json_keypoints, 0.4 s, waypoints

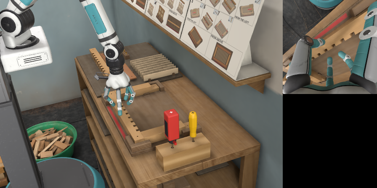R 407 -246 87, 1 0 -100, 100 0 1, 54, tips 0 -35 147, 112 -37 130, 21 29 146, -21 28 146, -113 -37 129. Base. Camera 96 -1531 882, 26 82 -50, 93 -35 -8
{"arm": {"points": [406.2, -246.6, 206.7, 370.3, -246.1, 86.3, 444.5, -246.3, 87.0], "thumb": [0.0, -34.8, 146.6], "index": [112.3, -36.6, 129.6], "middle": [20.6, 28.6, 146.4], "ring": [-20.6, 28.5, 146.4], "little": [-112.8, -36.6, 129.3]}, "base": [0.0, 0.0, 0.000]}

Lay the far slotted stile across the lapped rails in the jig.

{"arm": {"points": [418.8, -96.6, 213.7, 382.7, -95.8, 93.4, 456.7, -95.9, 94.0], "thumb": [0.0, -34.6, 146.6], "index": [112.9, -37.2, 129.1], "middle": [21.1, 28.9, 146.4], "ring": [-21.1, 28.3, 146.4], "little": [-112.9, -36.3, 128.9]}}
